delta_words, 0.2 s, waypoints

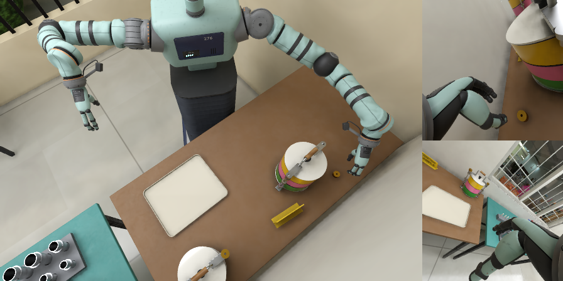R -438 686 429, 0 100 0, 12 0 -99, 81, tips 13 -10 103, 18 89 104, 3 90 105. L 485 893 301, -1 100 0, 15 0 99, 36, tips 13 -15 104, 18 -64 105, 3 -63 105. Base. Camera 1020, -5 90 43, 100 6 0

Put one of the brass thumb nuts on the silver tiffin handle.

R up 1 away 1 tipaway 0 L down 85 tipaway 0 open 1t500500500i500500500m500500500 B500501500
